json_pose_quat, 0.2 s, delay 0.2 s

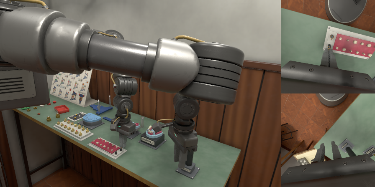R 503 -268 138, 0 1 -100, 15 99 1, 23. L 426 49 33, 0 0 -100, -46 89 0, 1. Base. Camera 115 -726 587, 43 84 -34, 89 -45 2
{"right": {"position": [0.503, -0.268, 0.138], "rotation": [0.000, 0.075, 0.997, 0.004], "gripper": 0.023}, "left": {"position": [0.426, 0.049, 0.033], "rotation": [0.001, -0.235, 0.972, 0.002], "gripper": 0.001}, "base": [0.000, 0.000, 0.000]}

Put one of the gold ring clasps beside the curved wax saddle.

{"left": {"position": [0.457, 0.089, 0.086], "rotation": [0.000, -0.360, 0.933, 0.000], "gripper": 0.000}, "base": [0.000, 0.000, -0.001]}
